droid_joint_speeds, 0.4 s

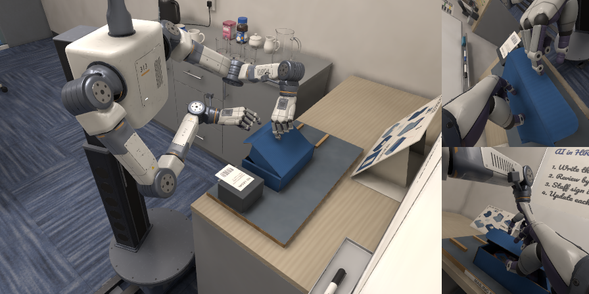R joints 24 -2 -81 103 -56 -81 86, 433 180 976, 69 29 -66, 71 -9 70, 27, tips 15 18 124, 16 76 125, 6 43 74, -10 40 66, -21 39 59. L joints 48 33 -37 95 73 -95 -68, 552 168 982, 27 16 -95, 26 94 23, 30, tips 14 -17 124, 15 -79 125, 7 -44 71, -10 -40 63, -22 -39 57. Torso joints 755. Camera 614 -796 1663, -23 74 -63, 95 31 1

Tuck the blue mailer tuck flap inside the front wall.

[0.05, 0.03, -0.05, -0.05, 0.03, -0.01, 0.10, 0.72, 0.000, 0.000, 0.000, 0.000, 0.000, 0.000, 0.000, 0.000, 0.000, 0.000, 0.000, 0.000, 0.000, 0.000, 0.000, 0.00, 0.00, 0.00, 0.00, 0.00, 0.00, 0.01, 0.67, 0.000, 0.000, 0.000, 0.000, 0.000, 0.000, 0.000, 0.000, 0.000, 0.000, 0.000, 0.000, 0.000, 0.000, 0.000, -0.001]
